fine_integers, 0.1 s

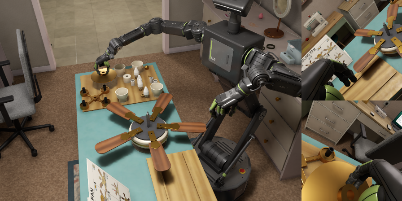R 512 -594 122, 0 -1 -100, 79 -61 1, 33, tips 16 22 124, 24 70 125, 6 71 125, -10 41 57, -21 40 52. L 433 347 368, 0 -1 -100, -82 57 0, 49, tips 15 -15 124, 24 -78 125, 6 -79 126, -9 -40 66, -22 -39 60. Base. Camera 1210 956 1220, -44 -64 -63, -81 59 -4
51243,-59444,12191,28126,13809,-35,3329,1557,2241,12395,2390,7004,12511,569,7137,12478,-988,4056,5745,-2118,4020,5206,43291,34656,36823,14569,-27814,101,4851,1488,-1505,12380,2413,-7841,12550,610,-7871,12563,-950,-3968,6606,-2170,-3861,5954,0,0,0

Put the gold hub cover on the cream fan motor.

51881,-54300,14158,27932,14338,-39,1829,1846,5188,11407,2202,5547,12104,548,5745,11987,-1042,4103,5698,-2078,4027,5196,43343,34627,36807,14571,-27804,98,4860,1469,-1433,12386,2415,-7824,12548,613,-7933,12560,-950,-3968,6613,-2140,-3892,5881,25,6,-1
